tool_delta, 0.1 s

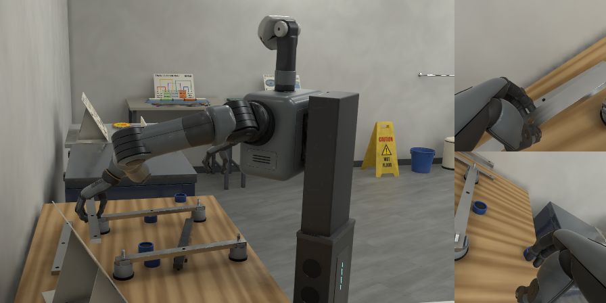R -33 546 2070, 0 100 0, -97 0 24, 44, tips 17 17 123, 26 77 124, 6 77 124, -15 77 121. L -435 595 1629, -2 100 7, 96 0 29, 24, tips 17 -28 123, 26 -69 124, 6 -70 124, -15 -69 121. Base. Camera 712, 1 22 98, 100 -3 0

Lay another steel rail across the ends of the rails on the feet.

R500500500500500500499t500500500i500500500m500500500r500500500 L466539486501499490485t503473490i499517495m500506498r500505498 B500500500
